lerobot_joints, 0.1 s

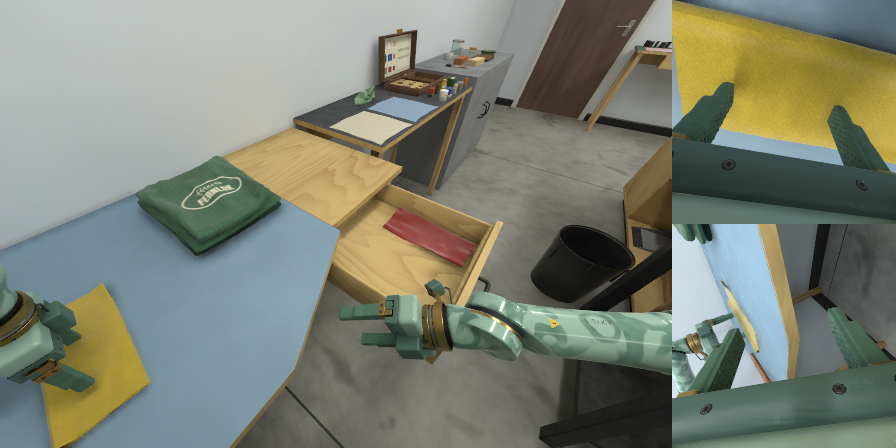R joints 63 59 -88 132 -136 22 90, 379 -54 859, 25 84 -48, -14 -46 -88, 80. L joints 77 92 -81 127 109 -92 17, 352 417 858, 0 0 -100, 72 69 0, 90. Torso joints 259. Base. Head -3 43. Camera 182 -4 1299, 73 -4 -68, -5 -100 0
{"right_j1.pos": 63.0, "right_j2.pos": 59.5, "right_j3.pos": -88.4, "right_j4.pos": 132.1, "right_j5.pos": -136.4, "right_j6.pos": 22.2, "right_j7.pos": 90.2, "right_grip.pos": 73, "left_j1.pos": 77.1, "left_j2.pos": 92.2, "left_j3.pos": -81.4, "left_j4.pos": 126.6, "left_j5.pos": 108.7, "left_j6.pos": -92.2, "left_j7.pos": 16.7, "left_grip.pos": 82, "t1.pos": 259.1, "forward.pos": 0.0, "left.pos": 0.0, "turn_left.pos": 0.0, "pan.pos": -3.0, "tilt.pos": 43.0}

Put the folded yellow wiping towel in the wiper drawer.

{"right_j1.pos": 63.0, "right_j2.pos": 59.5, "right_j3.pos": -88.4, "right_j4.pos": 132.1, "right_j5.pos": -136.4, "right_j6.pos": 22.2, "right_j7.pos": 90.2, "right_grip.pos": 73, "left_j1.pos": 75.8, "left_j2.pos": 91.8, "left_j3.pos": -82.4, "left_j4.pos": 126.1, "left_j5.pos": 106.2, "left_j6.pos": -89.8, "left_j7.pos": 15.9, "left_grip.pos": 82, "t1.pos": 259.1, "forward.pos": -0.2, "left.pos": 0.1, "turn_left.pos": 0.0, "pan.pos": -3.2, "tilt.pos": 43.0}
